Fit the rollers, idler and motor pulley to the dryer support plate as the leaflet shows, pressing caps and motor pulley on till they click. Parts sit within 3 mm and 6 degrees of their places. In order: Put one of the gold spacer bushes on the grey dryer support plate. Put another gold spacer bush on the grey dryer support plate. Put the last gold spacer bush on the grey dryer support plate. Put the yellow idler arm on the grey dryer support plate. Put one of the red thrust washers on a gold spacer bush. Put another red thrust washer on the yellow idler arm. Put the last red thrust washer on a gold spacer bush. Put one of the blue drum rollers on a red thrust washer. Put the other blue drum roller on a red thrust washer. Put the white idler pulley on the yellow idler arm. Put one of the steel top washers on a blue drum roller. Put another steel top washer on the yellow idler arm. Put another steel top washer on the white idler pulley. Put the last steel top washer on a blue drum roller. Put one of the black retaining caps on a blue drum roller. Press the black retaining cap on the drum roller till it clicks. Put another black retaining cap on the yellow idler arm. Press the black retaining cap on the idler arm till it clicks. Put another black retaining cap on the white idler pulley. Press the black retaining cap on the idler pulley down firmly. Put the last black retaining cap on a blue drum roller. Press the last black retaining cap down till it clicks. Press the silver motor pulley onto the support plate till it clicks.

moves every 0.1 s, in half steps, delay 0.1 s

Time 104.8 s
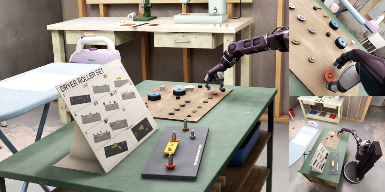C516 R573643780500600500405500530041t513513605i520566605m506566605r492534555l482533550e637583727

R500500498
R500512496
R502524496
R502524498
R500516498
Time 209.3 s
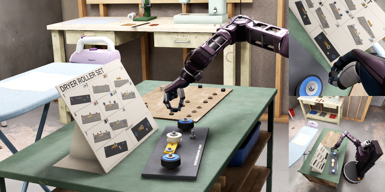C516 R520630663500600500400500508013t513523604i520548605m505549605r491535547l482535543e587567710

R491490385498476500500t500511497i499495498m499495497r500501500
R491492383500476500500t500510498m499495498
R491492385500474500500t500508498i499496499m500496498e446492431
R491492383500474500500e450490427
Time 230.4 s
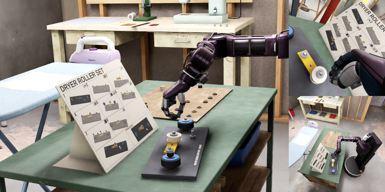C516 R517626627501600500400501490012t512526604i520552605m505550605r492536547l482535543e562582695

R481524409
R484526421
R489528445
R494528468
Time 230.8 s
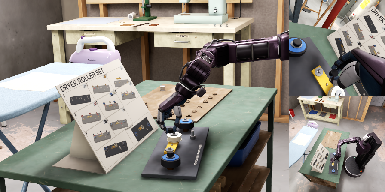C516 R513631609501600500400501491012t512526604i520552605m505550605r492536547l482535543e560586676

R497518486
R500510496500500502500
hold
hold
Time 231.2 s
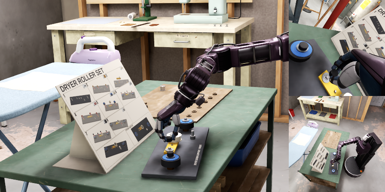C516 R512635605501600500400501491012t512526604i520552605m505550605r492536547l482535543e560588671

hold
R502508500496500504500
R504518502492500508500e499506518
R506520504490500507500e499504522
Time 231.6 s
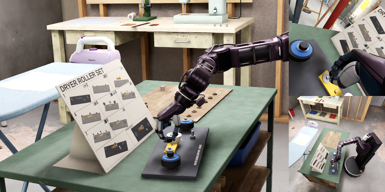C516 R512636605499600499400499490012t512526604i520552605m505550605r492536547l482535543e560589672

R504514502490500505500e499500518
R504512500
R502512500
R502512498
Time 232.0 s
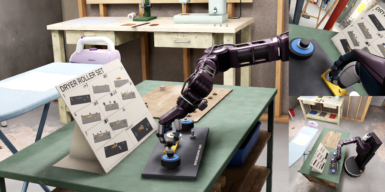C516 R512640605495600493401495491012t512526604i520552605m505550605r492536547l482535543e560589675

R502510498
R502506498
R502502500500500502500
hold
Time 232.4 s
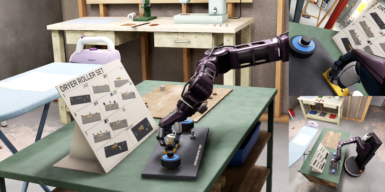C516 R512642605495600493401495491012t512526604i520552605m505550605r492536547l482535543e560591675

hold
hold
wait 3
R502500500
hold
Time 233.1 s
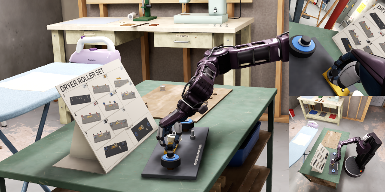C516 R512642605495600493401494491012t512526604i520552605m505550605r492536547l482535543e560591675

hold
Rt501505499i500497499m500498499
Rt499500500i500499500m500500501
Rt500498500i500502500m500502500
Rt500496500i499504500m500504500
Rt500490500i500510500m500512499r500500501l500500501
Ri500510500m500512500r500497503l500499503
